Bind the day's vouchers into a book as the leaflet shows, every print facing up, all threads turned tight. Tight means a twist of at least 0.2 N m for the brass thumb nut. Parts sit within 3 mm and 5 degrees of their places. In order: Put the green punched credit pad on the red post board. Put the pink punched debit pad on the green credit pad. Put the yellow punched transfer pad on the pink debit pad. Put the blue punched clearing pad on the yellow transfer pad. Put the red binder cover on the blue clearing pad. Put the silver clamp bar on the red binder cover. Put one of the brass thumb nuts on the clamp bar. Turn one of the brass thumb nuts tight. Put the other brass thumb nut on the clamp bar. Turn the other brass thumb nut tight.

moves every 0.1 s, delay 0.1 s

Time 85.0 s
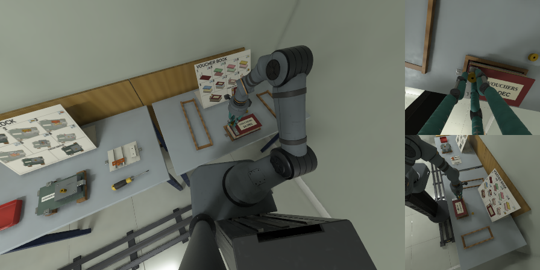C562 R547681368500600500526500597023e559561335

R500501500500554499500
R500501501500550499500e501503497
R500501501500531499500
hold
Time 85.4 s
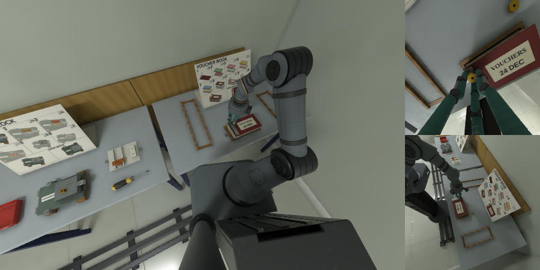C562 R547682368500600500588500548023e559562334

R500501501500502500500
hold
hold
R500501500500476500510
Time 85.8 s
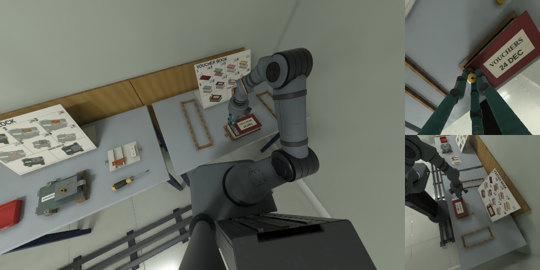C562 R547682368500600500592500538023e559562334

R500501500500453500500
R500501501500445500500
R500500501500445500500
R500500500500445501500
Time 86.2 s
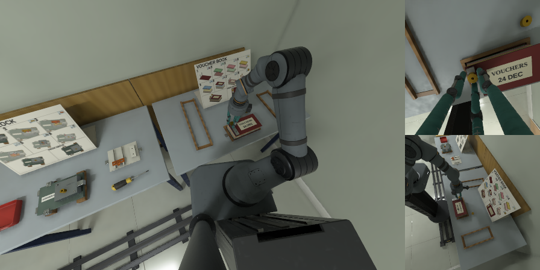C562 R547682368500600500558500582034e559561334

R500500500499445501500
R501500500499446500500
R500500500500446500500e500500498
R500500500500446501500
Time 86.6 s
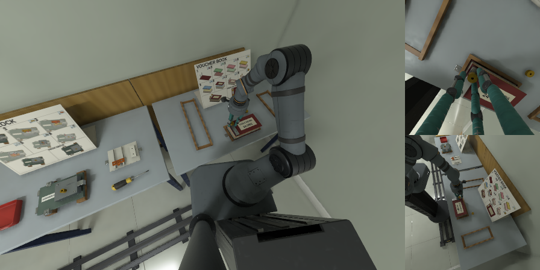C562 R547682368500600500477500597033e558561336

R500499499500446501500
R499500500500445500500
R500500501499445500500
R500500500499446500500
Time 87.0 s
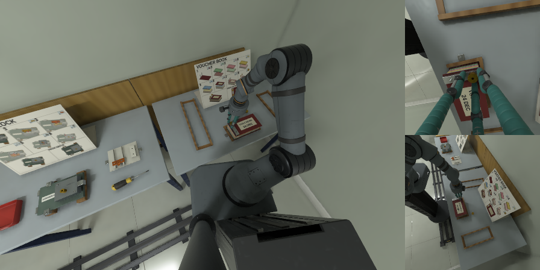C562 R546682368500600501412500548034e558560335

R500500500500446501500
R500500500500446501500
R500500500499446500500e500503500
R500500500499446500500
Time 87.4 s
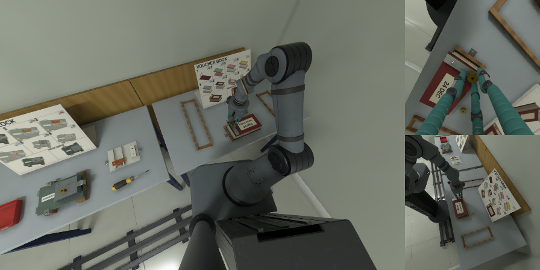C562 R547682368500600501405500467034e558560336

R500500500500445500500
R500500500500446500500
R500500500500446500500
R500500500499446500500
